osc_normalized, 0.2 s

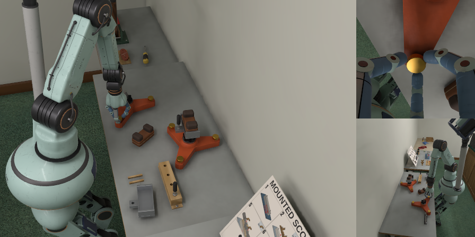R 215 246 56, 0 0 -100, 68 -73 0, 29, tips 0 -22 145, 21 9 145, -18 14 145. Base. Camera 97 -1091 1237, 21 71 -67, 96 -28 1

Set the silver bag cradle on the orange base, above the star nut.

[0.009, -0.013, 0.091, 0.000, 0.000, -0.014, 0.32, 0.000, -0.088, 0.010, 0.071, 0.052, 0.007, -0.076, 0.031, 0.007, 0.000, 0.000, 0.000]
